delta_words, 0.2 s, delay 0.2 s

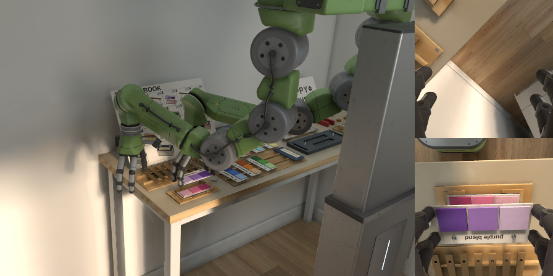R -17 649 1219, 0 100 0, -79 0 -61, 116, tips 18 -67 147, 18 65 147, -18 65 147, -18 -66 147. L -206 621 1135, 0 100 -1, -13 -1 -99, 126, tips 18 72 146, 18 -72 146, -18 -71 147, -18 71 147. Base. Camera 711, 2 39 92, 100 -4 0

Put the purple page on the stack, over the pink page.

R down 22 near 1 tipaway 0 close 15t500505501i500491502m500491502r500510502 L right 0t500500500i500500500m500500500r500500500 B500500500
